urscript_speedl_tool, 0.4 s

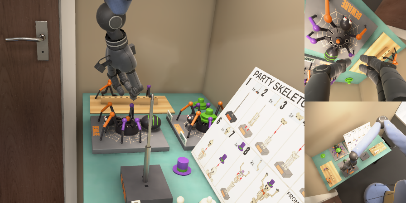R -47 351 948, 19 91 38, -65 -17 74, 22, tips 0 -23 176, 15 22 178, -15 21 178. Base. Camera 1276, 3 37 93, 100 -8 0

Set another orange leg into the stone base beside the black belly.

speedl(in_tool([-0.039, 0.096, 0.016, -0.18, 0.25, -0.62]), a=5)
rq_move(219)
set_thumb([0.000, 0.000, 0.000])
set_index([0.000, 0.000, 0.000])
set_middle([0.000, 0.000, 0.000])
set_base([0.000, 0.000, 0.000])
